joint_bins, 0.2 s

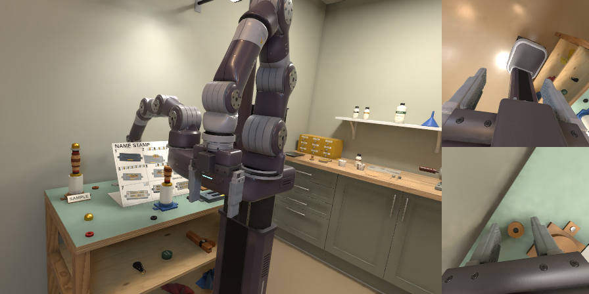R joints 94 76 9 55 -23 30 -119, -22 -748 903, -21 -19 -96, -70 71 1, 51. L joints 11 -11 28 131 0 32 0, 274 231 1148, -1 0 -100, 20 -98 0, 94. Torso joints 861. Base. Camera 627 600 1363, -69 -70 -18, -72 68 10

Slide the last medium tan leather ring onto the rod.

127 138 127 120 127 127 130 139 128 128 128 128 128 128 128 255 128 128 128 128
